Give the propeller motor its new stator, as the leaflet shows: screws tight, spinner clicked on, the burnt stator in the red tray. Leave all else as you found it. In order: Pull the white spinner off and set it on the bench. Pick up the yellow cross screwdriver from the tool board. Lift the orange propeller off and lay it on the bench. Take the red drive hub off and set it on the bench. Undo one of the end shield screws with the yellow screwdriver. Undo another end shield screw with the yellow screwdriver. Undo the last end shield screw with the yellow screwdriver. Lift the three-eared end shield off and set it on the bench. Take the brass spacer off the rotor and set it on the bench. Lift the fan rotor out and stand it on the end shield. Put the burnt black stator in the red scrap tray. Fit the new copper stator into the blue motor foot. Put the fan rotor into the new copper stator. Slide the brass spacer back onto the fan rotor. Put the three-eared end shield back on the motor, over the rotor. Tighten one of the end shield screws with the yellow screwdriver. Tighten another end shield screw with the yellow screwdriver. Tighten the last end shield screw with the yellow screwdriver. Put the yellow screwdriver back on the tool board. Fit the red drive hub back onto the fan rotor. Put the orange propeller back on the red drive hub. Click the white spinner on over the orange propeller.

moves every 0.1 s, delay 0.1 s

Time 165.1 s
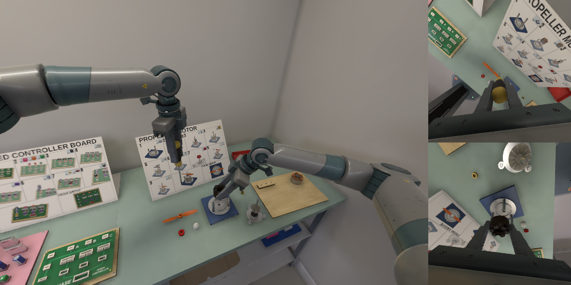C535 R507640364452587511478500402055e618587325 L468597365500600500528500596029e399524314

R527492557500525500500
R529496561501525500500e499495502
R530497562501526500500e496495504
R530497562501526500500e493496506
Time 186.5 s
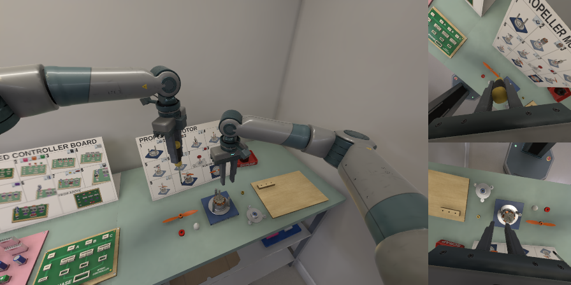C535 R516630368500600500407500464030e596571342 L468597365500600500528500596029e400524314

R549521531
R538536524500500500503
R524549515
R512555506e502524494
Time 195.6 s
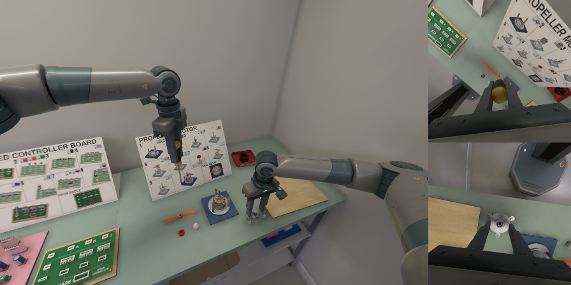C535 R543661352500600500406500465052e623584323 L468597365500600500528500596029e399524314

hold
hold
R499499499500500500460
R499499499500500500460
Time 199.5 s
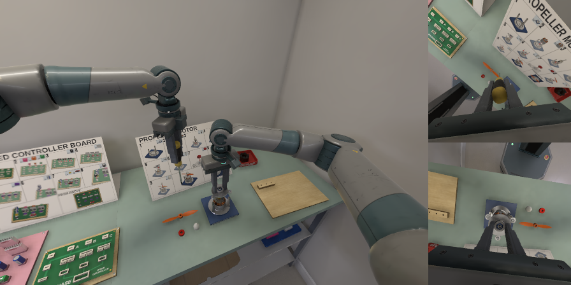C535 R506636362500600500406500465031e589575343 L468597365500600500528500596029e400524314

R500507499
R500515499
R500518499
R499515499
R499511499
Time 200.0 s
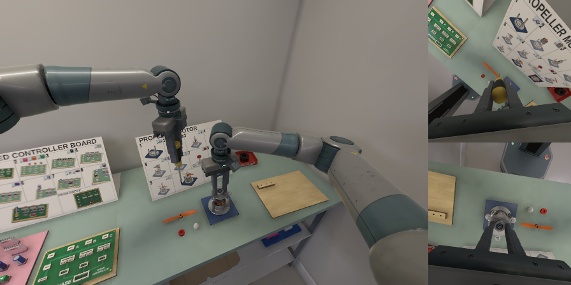C535 R506639362500600500406500465031e589577343 L468597365500600500528500596029e400524314

R500508498
R500507498
R500506499
hold
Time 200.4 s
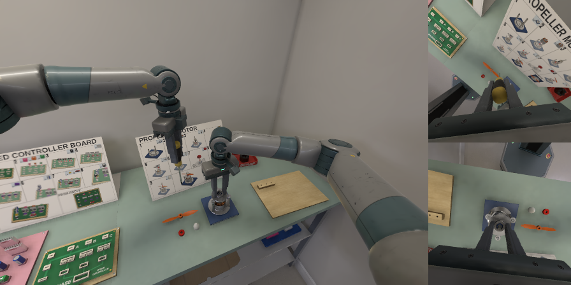C535 R506643362500600500406500465031e589579342 L468597365500600500528500596029e400524314

hold
hold
hold
R500499499500500499515
hold
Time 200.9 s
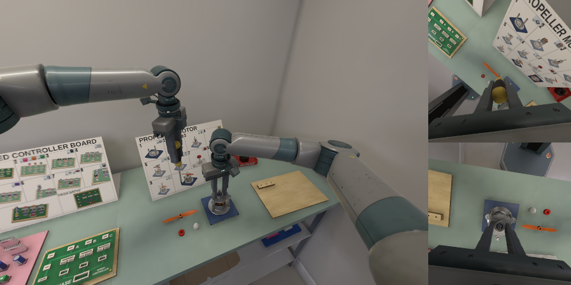C535 R506644362500600500406500465031e589580342 L468597365500600500528500596029e400524314

hold
R499499498
R499489498
R499472498
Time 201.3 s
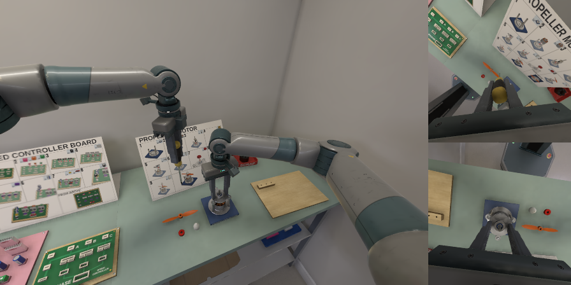C535 R506644362501600500406501465046e589580342 L468597365500600500528500596029e400524314

R501454499e501474505
R505442498
R517445494 L509499495
R536458488500500500500 L527499489
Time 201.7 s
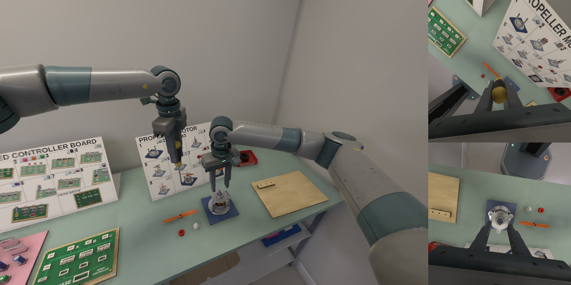C535 R507630362500600500406500465046e589573344 L468597365500600500528500596029e400524314

R554475483 L544499483
R565487480 L556500480
R569494479 L560501479500499500500
R570497479 L559503479
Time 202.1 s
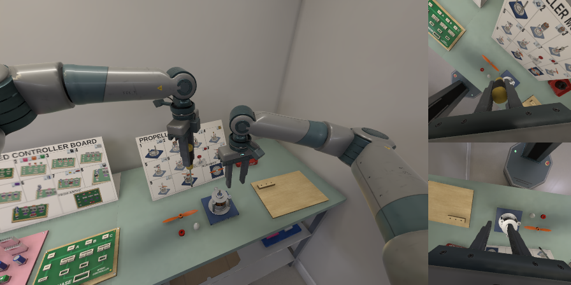C535 R523622357500600501406500465046e602567339 L481597360500600500528500596029e406523316

R569499479499500500510 L551510481
R568499479 L539522484
R568499478e559493452 L526528489
R568499478e556489449 L514526493
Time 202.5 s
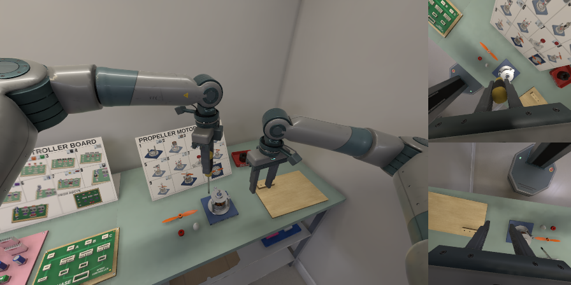C535 R545622351499600500406499465056e623567327 L496602355500600500527500596029e418523320

R557498481500500499500 L505518496
R536498488
hold
hold
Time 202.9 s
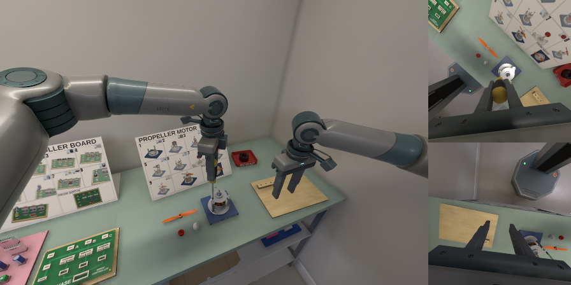C535 R562622346499600501406500465056e638564312 L499607354500600500527500596029e421527321

hold
R500499499
hold
hold
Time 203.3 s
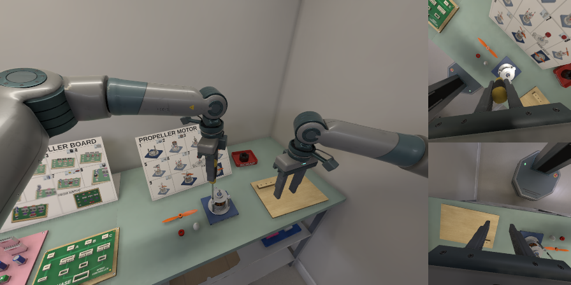C535 R563622345500600500406500465056e640563310 L499608354500600500527500596029e421527321

hold
R499499498
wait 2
L499502499500480500500
L500505499500464500500
